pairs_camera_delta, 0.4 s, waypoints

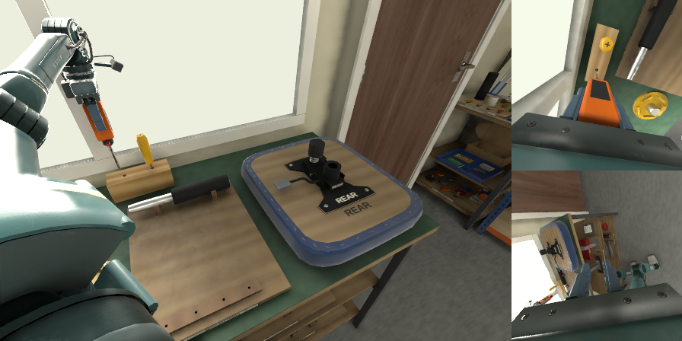R 561 239 125, -21 24 95, 35 93 -15, 24. L -422 -131 652, -2 80 60, 49 53 -69, 42. Base. Head 38 38. Camera 557, 0 -79 -62

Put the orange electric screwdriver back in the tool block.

R: position x=+0 y=+1 z=+0 | L: position x=+1 y=+3 z=+4 rotation rx=+0.2 ry=+0.0 rz=+0.1 grip=-9
